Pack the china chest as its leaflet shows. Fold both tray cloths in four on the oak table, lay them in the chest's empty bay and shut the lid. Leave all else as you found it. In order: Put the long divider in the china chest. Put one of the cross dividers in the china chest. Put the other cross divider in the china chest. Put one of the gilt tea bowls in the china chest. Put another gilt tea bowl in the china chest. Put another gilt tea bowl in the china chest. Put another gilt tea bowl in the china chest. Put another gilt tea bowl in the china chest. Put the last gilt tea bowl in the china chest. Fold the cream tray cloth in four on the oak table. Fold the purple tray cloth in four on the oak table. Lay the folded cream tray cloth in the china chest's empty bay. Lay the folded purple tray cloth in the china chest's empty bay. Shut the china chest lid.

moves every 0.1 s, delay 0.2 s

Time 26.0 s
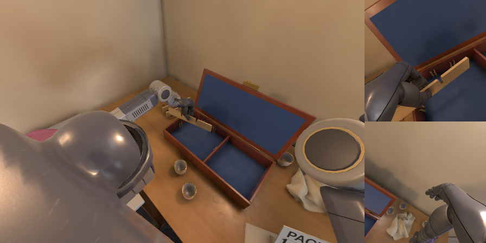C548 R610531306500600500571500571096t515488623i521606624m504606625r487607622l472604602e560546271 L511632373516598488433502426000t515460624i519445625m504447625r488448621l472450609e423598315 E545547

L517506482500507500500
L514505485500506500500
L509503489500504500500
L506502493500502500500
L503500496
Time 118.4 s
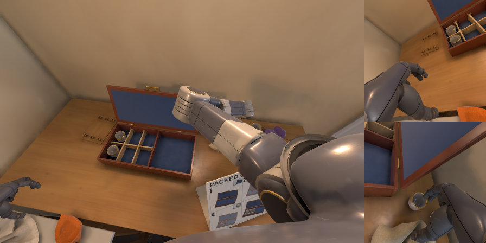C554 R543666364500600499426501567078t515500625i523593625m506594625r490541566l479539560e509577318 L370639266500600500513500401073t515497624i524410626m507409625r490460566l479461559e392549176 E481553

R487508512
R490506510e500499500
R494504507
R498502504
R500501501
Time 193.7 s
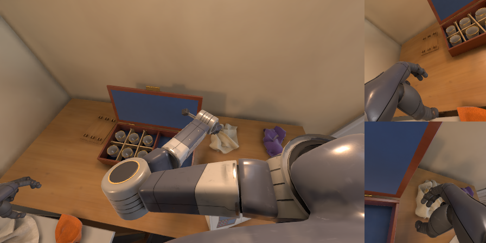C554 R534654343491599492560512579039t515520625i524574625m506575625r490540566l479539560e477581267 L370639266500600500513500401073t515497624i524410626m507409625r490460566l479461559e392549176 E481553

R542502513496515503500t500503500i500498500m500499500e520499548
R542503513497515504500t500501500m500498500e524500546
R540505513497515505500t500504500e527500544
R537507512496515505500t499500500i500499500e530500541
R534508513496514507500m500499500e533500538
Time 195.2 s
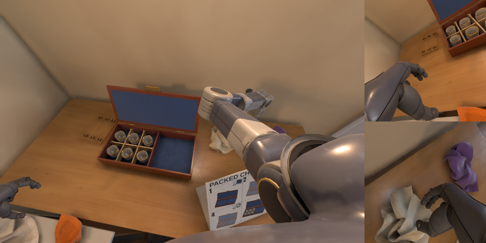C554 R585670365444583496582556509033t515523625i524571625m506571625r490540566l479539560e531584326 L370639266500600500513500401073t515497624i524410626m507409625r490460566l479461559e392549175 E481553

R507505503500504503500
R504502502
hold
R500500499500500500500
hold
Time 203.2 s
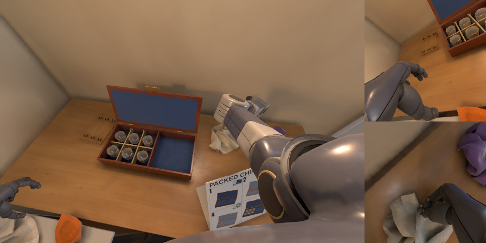C554 R584685369436577500577564500000t516549624i525549625m506547625r490543556l478542551e543590325 L370639266500600500513500401073t515497624i524410626m507409625r490460566l479461559e391549176 E481553

R501491499r500498505l501498504
R501494499i500501500m500504501r500498507l501498506
R500496499t500509495i498494497m499496498r500499503l500499502
Rt500512494i498493497r500501497l500501498
Rt500503498i499497499m499499499r500500497l501501498
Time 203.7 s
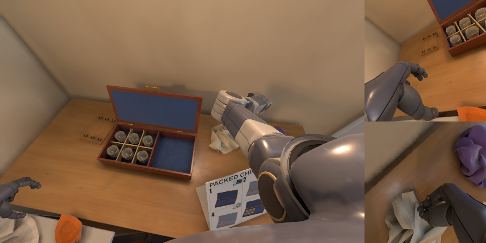C554 R584679369436577500577564500000t516545624i525551626m506550625r490541561l479540555e540588326 L370639266500600500513500401073t515497624i524410626m507409625r490460566l479461559e392549176 E481553

R501500499t499500500i500499500m500501501r500501497l501501498
Rt500499500l500500499
Rm500501501r500501500l500500499
Rr500500501l500500501
R501499500500501499500
R501499500501502498500r500499501
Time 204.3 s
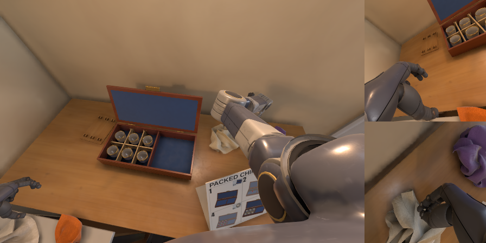C554 R584679369436577500577564500000t515545623i525551626m505549625r490542559l478541553e540587326 L370639266500600500513500401073t515497624i524410626m507409625r490460566l479461559e391549176 E481553

R501500501502503496500t500499500i500499500m499502500r500499502l500500501
R501500503503504493500t500497500i500502500m500504501l501498503e487499499
R501500504504506491500t499489501i500509500m500511501r500500504l500499504
R501499505504507490500t499492501i500506500m500508501l500500503
R502499505505507489500t500489501i500510500m501510501r500501503l500500502
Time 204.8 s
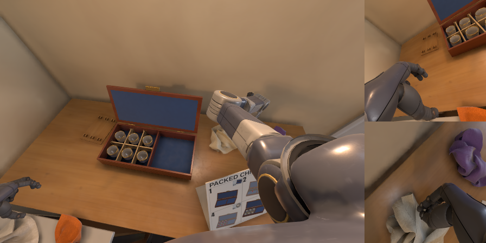C554 R585679370443582506582557498000t515543623i525551626m504551625r490541561l479540556e536587326 L370639266500600500513500401073t515497624i524410626m507409625r490460566l479461559e391549176 E481553

R502500505505507489500t500497501i499503500m501502500r500500502l500500502
R501501505504507489500t500493501i499507500m501506500
R501501505504507489500t500498500i499501499m501501499
R502501505505507489500t500493500i500507500m501507500r500499501
R501501505505507489500t501500500i499501499m501500499
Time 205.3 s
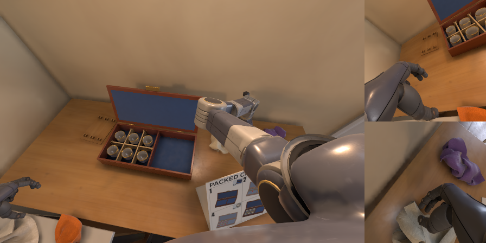C554 R586679374463591520591540490015t515532624i524562626m505562626r490541565l478539559e525590322 L370639266500600500513500401073t515497624i524410626m507409625r490460566l479461559e392549176 E481553

R501501505504507489500t500494501i499507500m501506500
R501501505504507490500t500499500i499501499m500501499e491511489
R501503505504506491500t500494500i500506500m500506500e495510491
R501506503503504493500e499512491
R501508501502503496500
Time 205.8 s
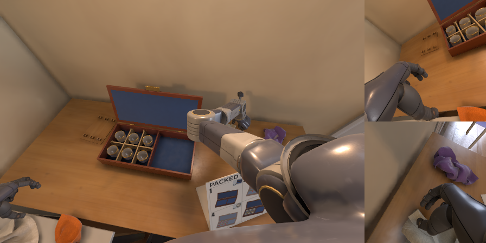C554 R587680378485594531596522480025t515527625i523567625m506567625r490540566l478540560e518597315 L370639266500600500513500401073t515497624i524410626m507409625r490460566l479461559e392549176 E481553

R501510500
R501511500
R501512499500500500500
R501511499
R501510499
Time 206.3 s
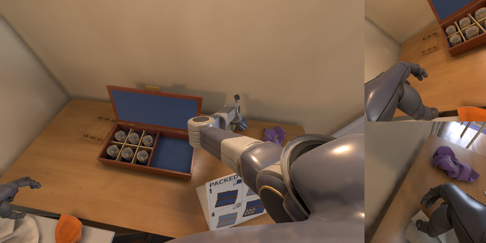C554 R587686379492594534596517477033t515523624i524571625m506571625r490540566l478540560e519602312 L370639266500600500513500401073t515497624i524410626m507409625r490460566l479461559e392549176 E481553

R501507499
R501504500
hold
hold
R500502500499500498500
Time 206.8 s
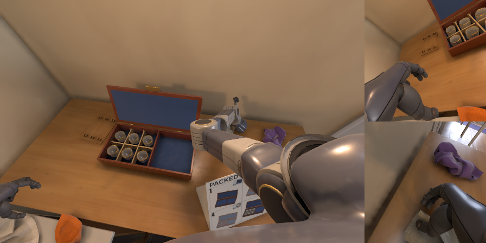C554 R588689379492594534596517477032t515523624i524571625m506570625r490540566l478540560e522605311 L370639266500600500513500401073t515497624i524410626m507409625r490460566l479461559e392549176 E481553

R500502500498500495500
R499502500497500493500
R499502500496500491500m500502501
R499503500495500491500
R500503499495500491500t500502500m500501501
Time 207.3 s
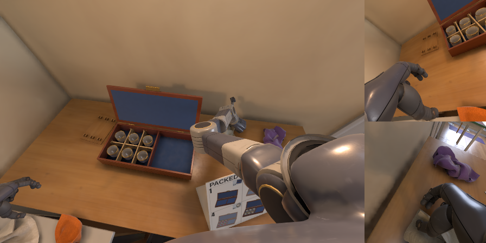C554 R587690379500595530597507477032t515523624i524571625m506570625r490540566l478540560e522607309 L370639266500600500513500401073t515497624i524410626m507409625r490460566l479461559e392549176 E481553

R500502499496500493500t500501500i500499500
R500502499498500496500m500501501
R501502499
hold
Rm500499500
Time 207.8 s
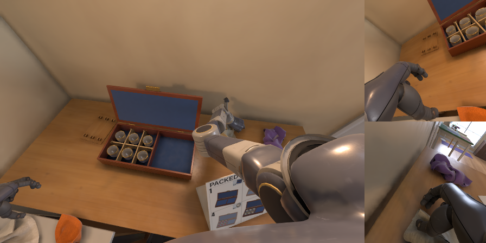C554 R587690379512596524597493477032t515524624i524570625m506570626r490540566l478540560e525610308 L370639266500600500513500401073t515497624i524410626m507409625r490460566l479461559e392549176 E481553

hold
Rt500506499i500497500m500496499r500500499l501500499
R501502499t501514497i499493499m500493498r500500497l501500498
Rt502522494i499489497m500489496l501500497
Rt499497501i500501500m500501500r500500501l500499501
Rm500505502l500500502
Rm500508503l500500502
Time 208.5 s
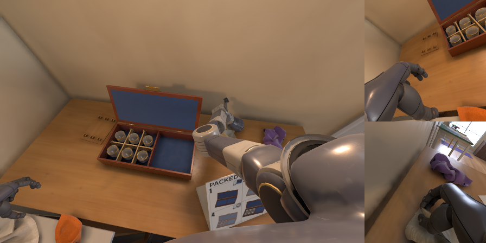C554 R587691379512596524597493477007t517539621i523562624m506562623r490540563l479540557e525610308 L370639266500600500513500401073t515497624i524410626m507409625r490460566l479461559e392549176 E481553

Rt499494502i500500501m500504502
Rt499496501m500501501
R500502500t500501500i501500500
Rt500512497i500495498m500494498r500500499l500500499
Rt501521494i499491497m500489496r500500497l500500497
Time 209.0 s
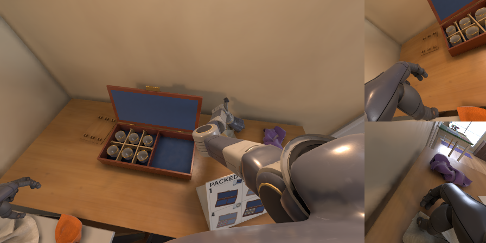C554 R587690379513596524597493477023t515529624i523566626m506568626r490540566l479539559e525610308 L370639266500600500513500401073t515497624i524410626m507409625r490460566l479461559e392549176 E481553

R500501500t502523492i498490497m499488495l501500497
Rt502514495m499493497r500500497
Rt500501500i500499500m500499500r500500497l501501498
Rt500492503i501503501m500503502l500500498
Ri501502501r500500497l500500498
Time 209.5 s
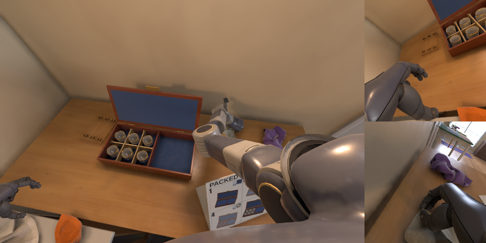C554 R587691379512596524597493477000t516545620i522560623m506559622r491540563l479539557e525610308 L370639266500600500513500401073t515497624i524410626m507409625r490460566l479461559e392549176 E481553

Rt500495502i500501501m500501501r500500497l500500498
Rt500503499i500498500m500498500l500501498
R500500500t501508497i499496499m500496499r499501498l500501498
Rt501515495i499492498m500493498
Rt501513495i499493498m500493498r499501499l500501498
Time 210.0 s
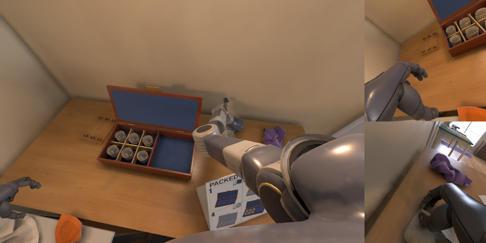C554 R587691379512596524597493477005t516540622i523561624m506560624r491540559l479540553e525610308 L370639266500600500513500401073t515497624i524410626m507409625r490460566l479461559e392549176 E481553

Rt500505499i500497500m500498500r500501498
Rt500507498i500495499m500496499
R500500499t500508497i499494498r500501499
Rt501510496i499493498m500495498r500502499
R500500499t501512495i499492497m499494497
Rt501513495i499491497m499493497
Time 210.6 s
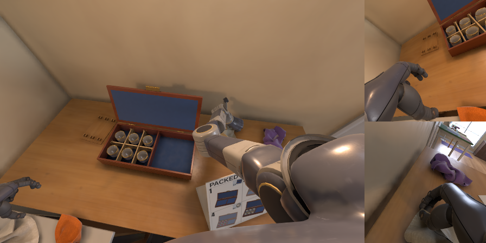C554 R586691379512596524597493477000t516544622i523559625m506557624r490542556l478541551e525610308 L370639266500600500513500401073t515497624i524410626m507409625r490460566l479461559e392549176 E481553

Rt501513494
Rt501513495
Rt501514494m500493497
Ri498490497m500492497
Rt501515493i498489496
Rt501516493m500491496
R500500500t502518492i498488496
Rt502519491i498487495m499490495
Rt502520490
Rt501517493i499488496m499491496
Rt501514494i499490496m500493497
hold
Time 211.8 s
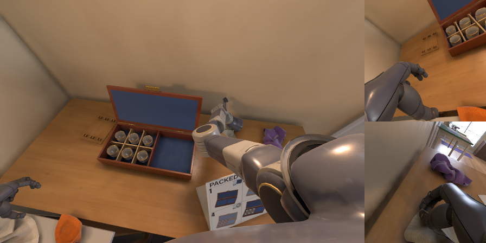C554 R586691379512596524597493477000t516544622i523560625m505556624r490543556l478541551e525610308 L370639266500600500513500401073t515497624i524410626m507409625r490460566l479461559e392549176 E481553

Ri498489496
Rt501516493i498488496m500492496
R501499499t501517493
R501497498t501518492m500491496
R501493498t501515493i498489496m499492496
R499490497t500514494
R499488497e489494500
R499487497
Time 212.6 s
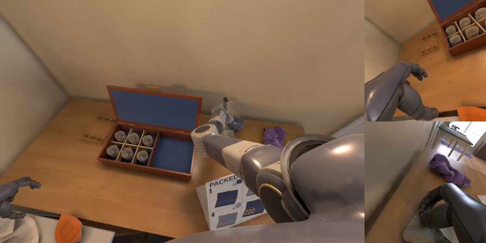C554 R586689379512596524597493477000t517544622i524560625m507556624r490543556l478541551e523610307 L370639266500600500513500401073t515497624i524410626m507409625r490460566l479461559e392549176 E481553

R499486497
R499486496
R500487496
R500487496
R499488497
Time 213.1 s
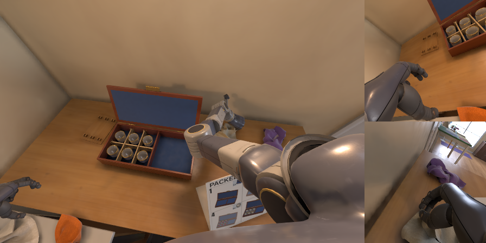C554 R585682377512596524597493477000t517544622i524560625m506556624r490543556l478541551e517607306 L370639266500600500513500401073t515497624i524410626m507409625r490460566l479461559e392549176 E481553

R499490497
R500493497
R501495498
hold
hold
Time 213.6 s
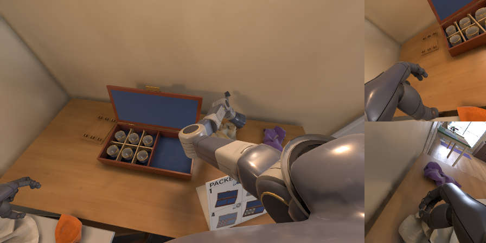C554 R584676376512596524597493477000t517544622i524560625m506556624r490543556l478541551e513606305 L370639266500600500513500401073t515497624i524410626m507409625r490460566l479461559e392549176 E481553

hold
hold
hold
R502500499
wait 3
R500497498500499500500
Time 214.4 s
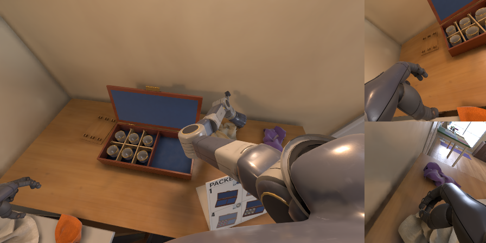C554 R584676376512596524597493477000t517544622i524560625m506556624r490543556l478541551e513605305 L370639266500600500513500401073t515497624i524410626m507409625r490460566l479461559e392549176 E481553

R499493497499498500500
R498488496499497500500e490494498
R497482494499496499500e486493496
R495476492498495499500e483492492
R495472491498493499500e481490491
R495470490498492498500e480489491
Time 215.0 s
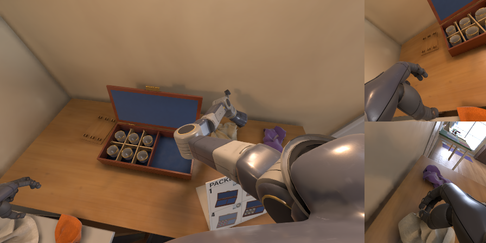C554 R583670374512597523598492481000t517544622i524560625m506556624r490543556l478541551e508603303 L370639266500600500513500401073t515497624i524410626m507409625r490460566l479461559e392549176 E481553

R494469489498493498500
R494469489498493499500
R494469490498492499500
R494469490498492498500e484486491
R494468490498492498500e485484492
